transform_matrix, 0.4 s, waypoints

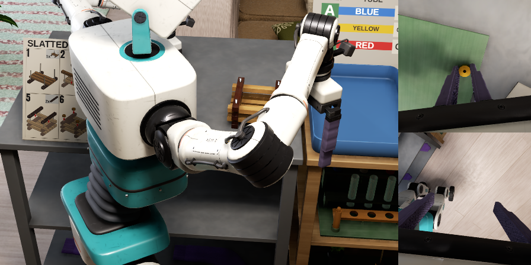R 294 -328 1186, 0 0 -100, 0 -100 0, 128. L 346 503 851, 1 0 -100, 7 -100 0, 23. Base. Camera -392 -1202 2033, 36 71 -60, 89 -45 0
right matrix: 1.000 -0.001 0.000 0.294 -0.001 -1.000 0.000 -0.328 0.000 0.000 -1.000 1.186; gripper: 0.128
left matrix: 0.997 0.071 0.005 0.346 0.071 -0.997 0.004 0.503 0.006 -0.004 -1.000 0.851; gripper: 0.023
base: 0.000 0.000 0.000

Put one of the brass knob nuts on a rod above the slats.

right matrix: 1.000 -0.001 0.001 0.294 -0.001 -1.000 0.000 -0.328 0.001 0.000 -1.000 1.186
left matrix: 0.918 0.397 0.000 0.361 0.397 -0.918 0.002 0.489 0.001 -0.002 -1.000 0.926; gripper: 0.000
